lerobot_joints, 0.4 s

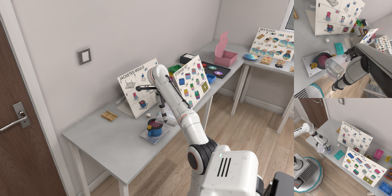R joints 31 -1 80 -56 102 -8, 425 -312 175, -31 4 -95, 46 -87 -19, 116, tips 21 -6 178, 29 138 179, 6 125 179, -17 129 173, -39 131 153. Torso joints 168. Base. Camera -30 474 879, 50 -66 -56, -80 -61 1
{"j1.pos": 30.7, "j2.pos": -1.3, "j3.pos": 79.6, "j4.pos": -56.1, "j5.pos": 102.3, "j6.pos": -7.8, "grip.pos": 85, "thumb_x.pos": 20.9, "thumb_y.pos": -6.1, "thumb_z.pos": 177.7, "index_x.pos": 29.1, "index_y.pos": 138.4, "index_z.pos": 179.1, "middle_x.pos": 5.9, "middle_y.pos": 124.8, "middle_z.pos": 179.0, "ring_x.pos": -17.4, "ring_y.pos": 128.6, "ring_z.pos": 172.9, "little_x.pos": -39.1, "little_y.pos": 130.7, "little_z.pos": 153.1, "t1.pos": 167.6, "forward.pos": 0.0, "left.pos": 0.0, "turn_left.pos": 0.0}

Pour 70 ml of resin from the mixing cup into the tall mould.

{"j1.pos": 30.4, "j2.pos": -0.8, "j3.pos": 79.1, "j4.pos": -57.0, "j5.pos": 103.4, "j6.pos": -8.4, "grip.pos": 74, "thumb_x.pos": 21.1, "thumb_y.pos": 13.8, "thumb_z.pos": 180.8, "index_x.pos": 29.5, "index_y.pos": 130.4, "index_z.pos": 180.8, "middle_x.pos": 6.1, "middle_y.pos": 116.0, "middle_z.pos": 177.9, "ring_x.pos": -17.4, "ring_y.pos": 128.4, "ring_z.pos": 172.8, "little_x.pos": -39.1, "little_y.pos": 130.7, "little_z.pos": 153.1, "t1.pos": 167.6, "forward.pos": 0.0, "left.pos": 0.0, "turn_left.pos": 0.0}
